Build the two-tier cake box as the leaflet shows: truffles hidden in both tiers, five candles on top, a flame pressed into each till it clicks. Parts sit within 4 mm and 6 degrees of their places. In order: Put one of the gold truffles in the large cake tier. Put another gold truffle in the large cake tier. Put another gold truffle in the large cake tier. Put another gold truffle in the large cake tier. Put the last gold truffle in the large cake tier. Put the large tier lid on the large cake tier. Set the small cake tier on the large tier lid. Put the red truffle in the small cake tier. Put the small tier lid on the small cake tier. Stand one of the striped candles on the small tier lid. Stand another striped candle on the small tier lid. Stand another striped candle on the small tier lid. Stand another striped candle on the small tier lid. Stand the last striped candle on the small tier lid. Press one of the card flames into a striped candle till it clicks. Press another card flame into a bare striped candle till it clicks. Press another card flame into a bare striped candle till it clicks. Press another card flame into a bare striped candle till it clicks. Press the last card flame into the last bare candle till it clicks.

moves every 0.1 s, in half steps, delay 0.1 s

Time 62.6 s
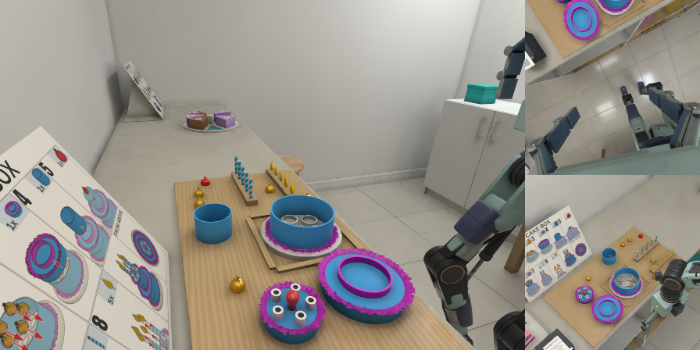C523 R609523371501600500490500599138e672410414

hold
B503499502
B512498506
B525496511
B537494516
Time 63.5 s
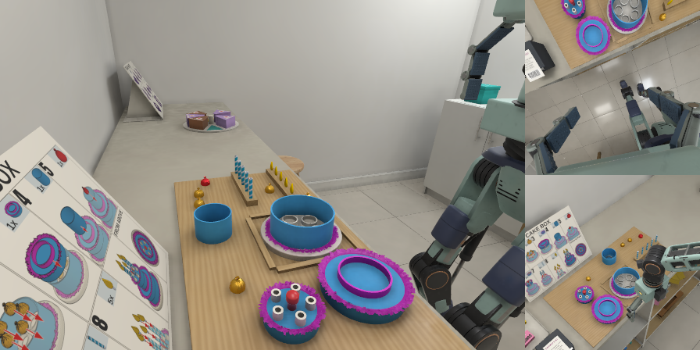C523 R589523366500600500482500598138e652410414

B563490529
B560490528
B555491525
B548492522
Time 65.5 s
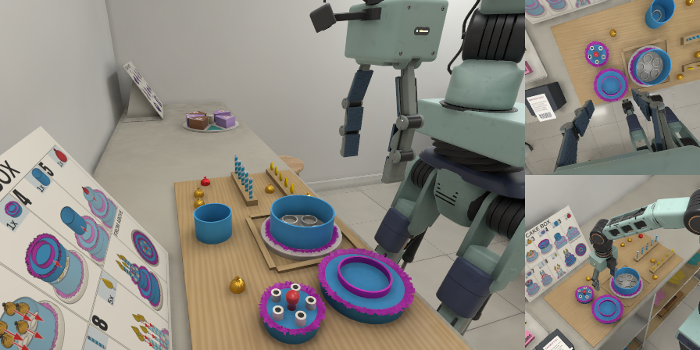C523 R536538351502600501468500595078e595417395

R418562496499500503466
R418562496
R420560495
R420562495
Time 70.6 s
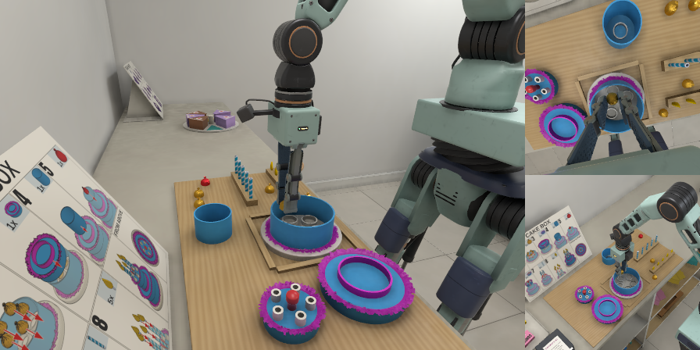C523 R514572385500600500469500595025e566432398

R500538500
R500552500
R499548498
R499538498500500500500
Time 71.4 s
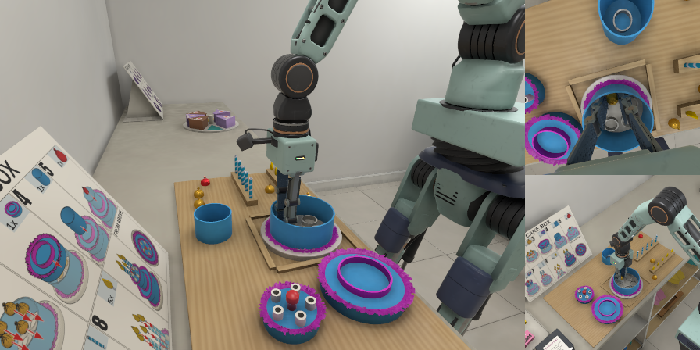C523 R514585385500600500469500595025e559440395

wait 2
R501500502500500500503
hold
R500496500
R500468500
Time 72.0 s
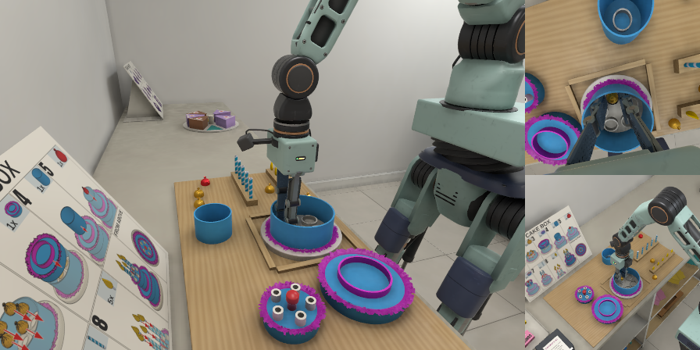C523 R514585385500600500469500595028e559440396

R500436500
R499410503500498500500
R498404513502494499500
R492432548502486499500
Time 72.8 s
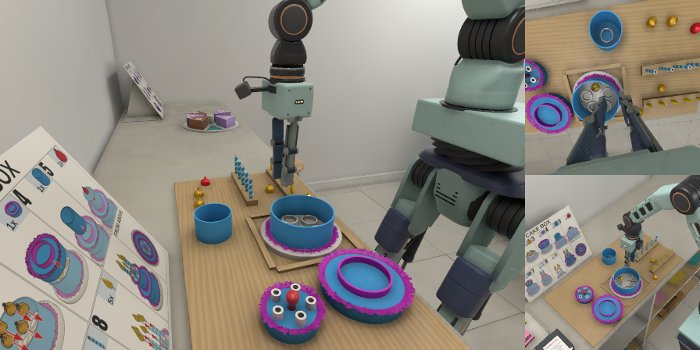C523 R512564401501600500456501590028e568427409

R483518611502476499500
R484516609502476499500
R485520603500476500500
R488542579501480502500
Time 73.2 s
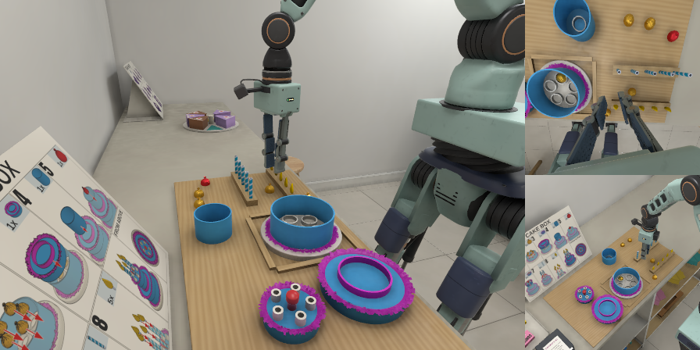C523 R508568428501600500438501579028e561430426

R492566552501486502500
R496564522e462540509
R499550507
R500526500
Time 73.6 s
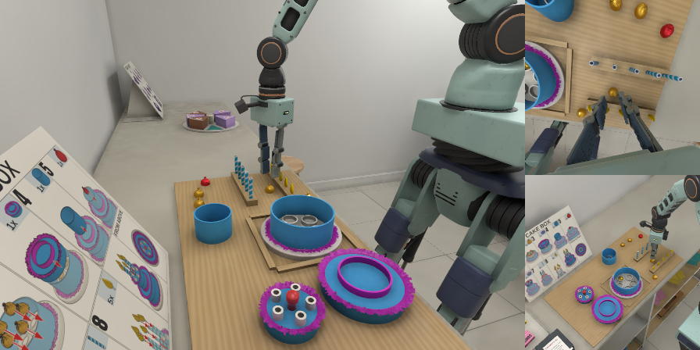C523 R507579438501600499432501573028e555436431

hold
hold
hold
R499516498500498500508
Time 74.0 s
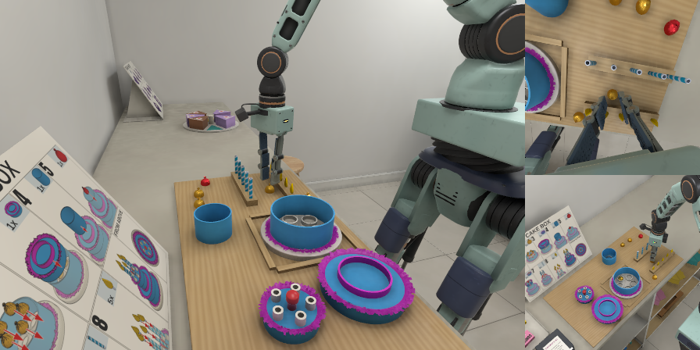C523 R507582438500600500432500573028e553438430

R500532500
R500536500
R500528500
R502514499
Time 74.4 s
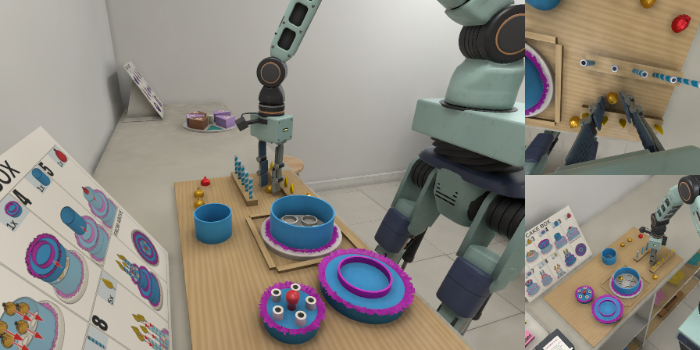C523 R507588438501600500431500573036e550442431

hold
R500500500
hold
R500500500500500500486
hold
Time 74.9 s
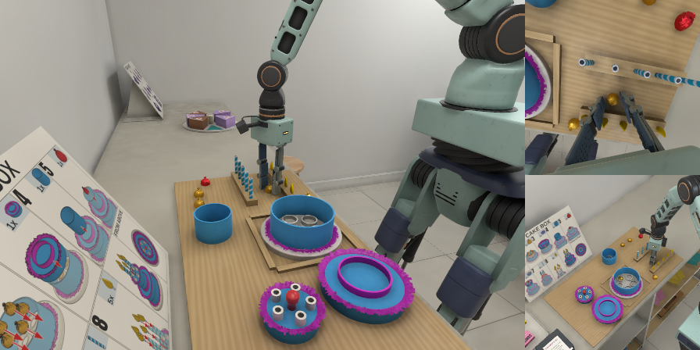C523 R507590437500600500431500573036e549443431

hold
hold
R500496500
R500470500
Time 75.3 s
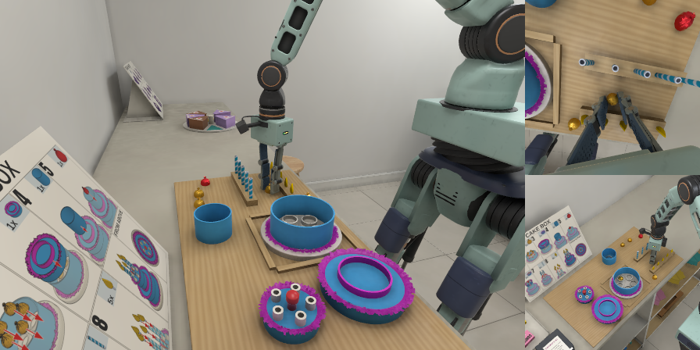C523 R507590437500600500431500573025e549443431

R500442500
R502416499
R505408493501498497500
R519432463501494497500
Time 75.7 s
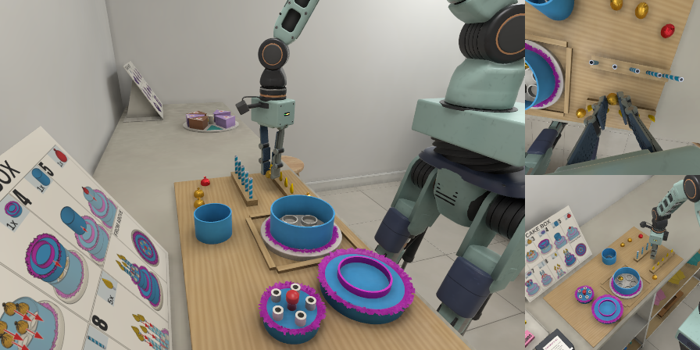C523 R507576437500600500431500573024e556435430

R534464432500490500500
R544492413500488500500
R546504407499488498500
R546512405499488498500
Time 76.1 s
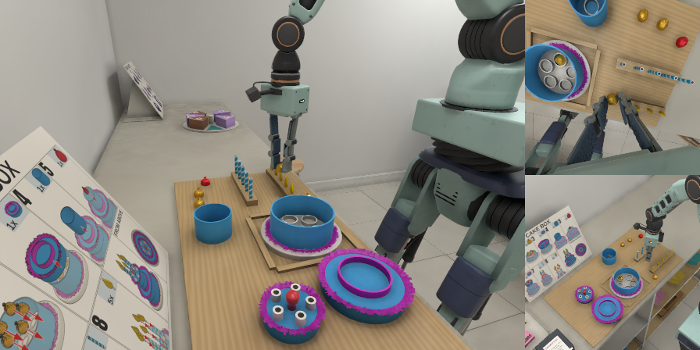C523 R514569423500600500426500567024e564427424

R545512406500488500500
R544510413500490500500
R540508422499490498500
R530506438
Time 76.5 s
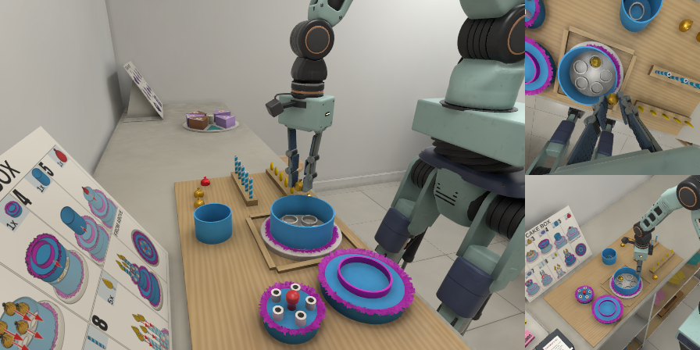C523 R524571403501600500421500561024e568426413

R522506456
R511504478
hold
hold
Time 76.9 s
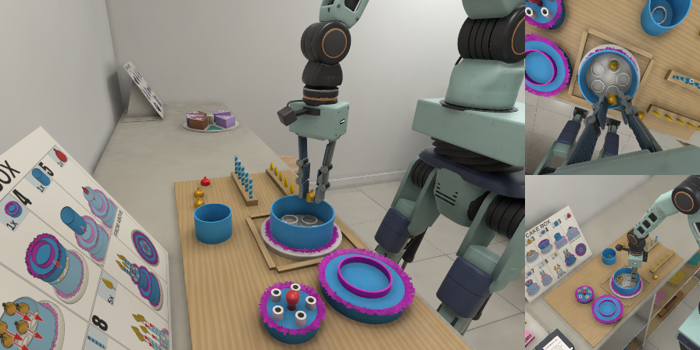C523 R528572395501600500420501559024e569426408

hold
R500524500
R500548500
R500554500
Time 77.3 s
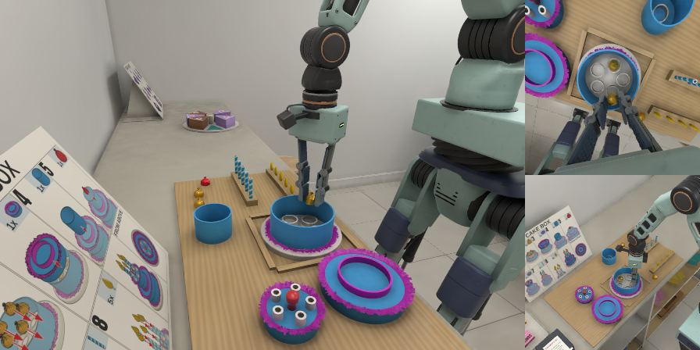C523 R528576395501600500420501560024e568427408

R500542500498498501500
R500530500
R500520500
R500510500
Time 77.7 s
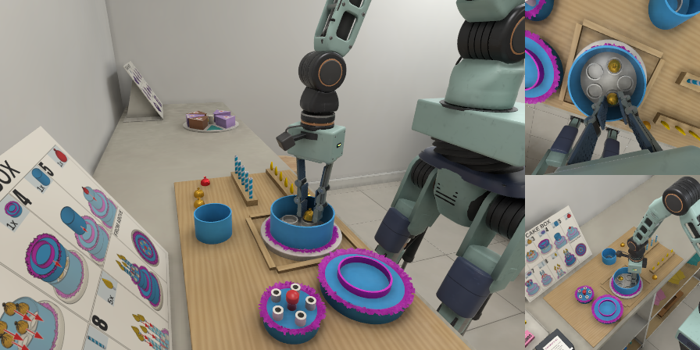C523 R528584395501600500419501559024e561433406

hold
hold
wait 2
R501500502500500500504
hold
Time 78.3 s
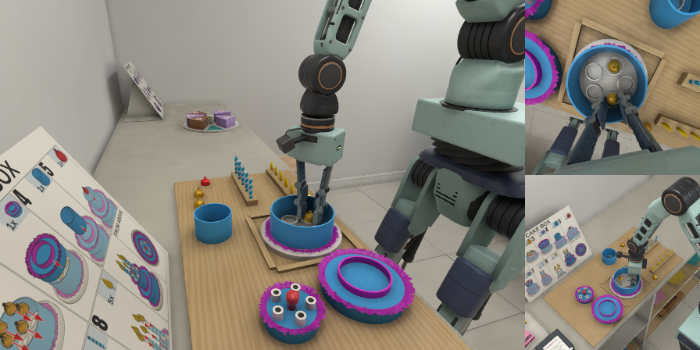C523 R528585395501600499419501559024e560434406

R500482500
R499450498
R499422503501504502500
R501410506502512499500
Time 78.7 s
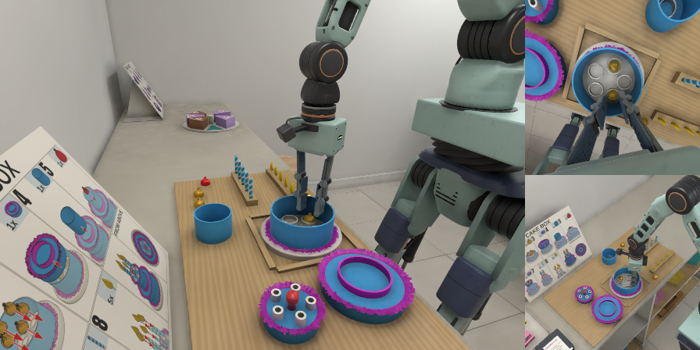C523 R528578395501600499419501559028e564431407

R502426524502522499500
R503464553500532500500
R506496574500538500500
R506510579500538500500
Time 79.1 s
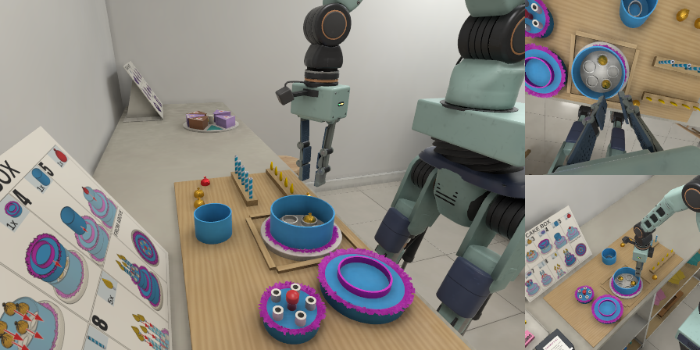C523 R528565405500600500435500576028e575421413

R508516582502538499500
R509518579502538499500
R507532567500536500500
R504556550500532500500
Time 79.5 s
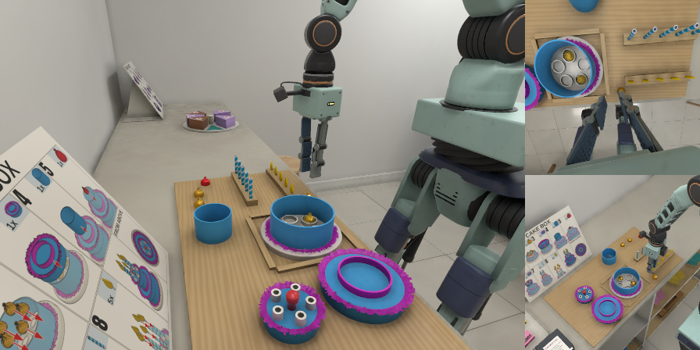C523 R530570422500600500459500591028e571423420

R501564527502522499500
R500558509502512499500
R501538502
R502518499
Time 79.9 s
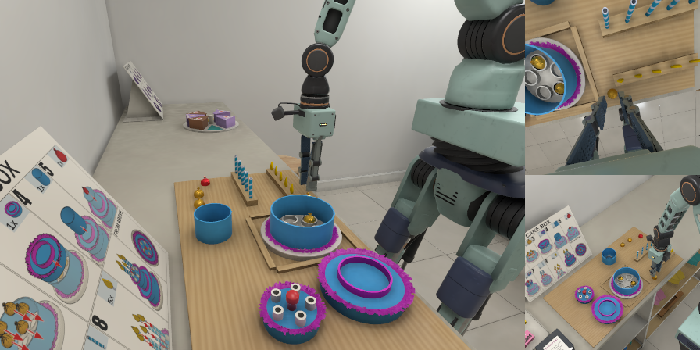C523 R531581425501600500469500595028e563429421

hold
hold
hold
R500514500500500500508
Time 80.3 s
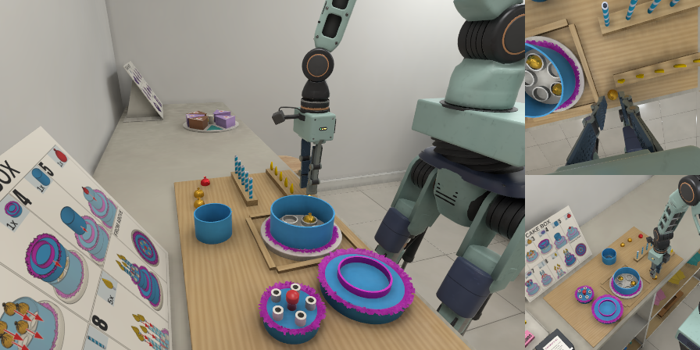C523 R531583425501600500469500595028e561430421

R500530500
R500534500
R500528500498500501500
R500516500
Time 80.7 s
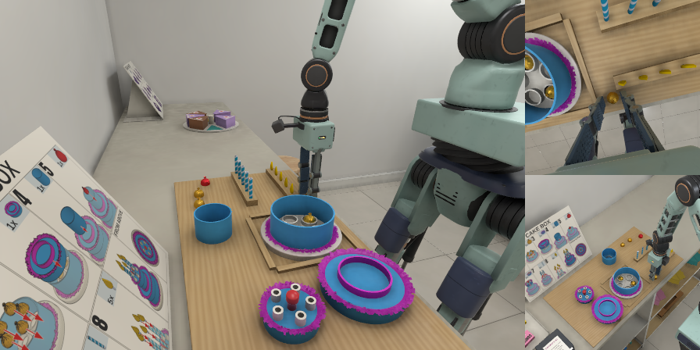C523 R531589425501600500469500595036e556435422

hold
hold
R500500500500500500486
hold
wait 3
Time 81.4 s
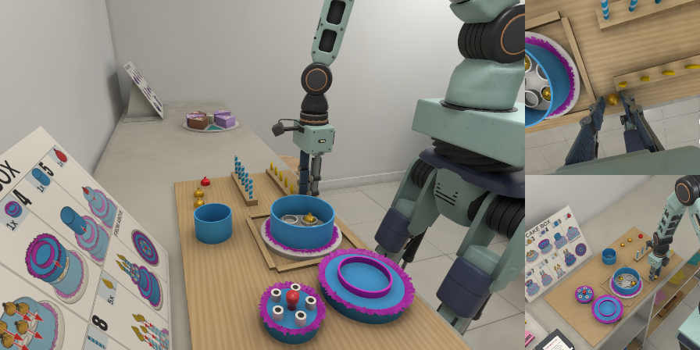C523 R531590425501600500469501595037e556436422

hold
hold
hold
R500494500
R500470500
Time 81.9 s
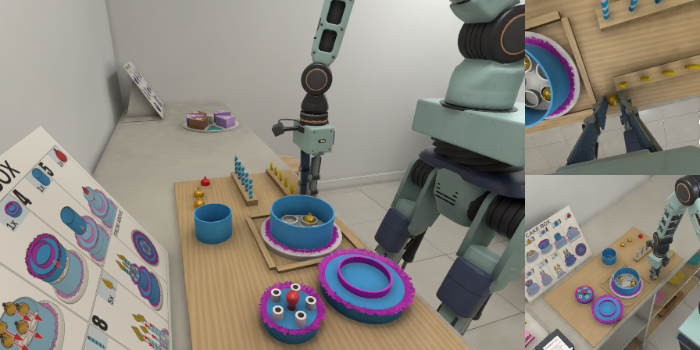C523 R531589425501600500469501595025e556435422

R500440500e548456483
R502416499500506500500e567444477
R501408490500514500500e575442478
R500432466502524499500e557460467
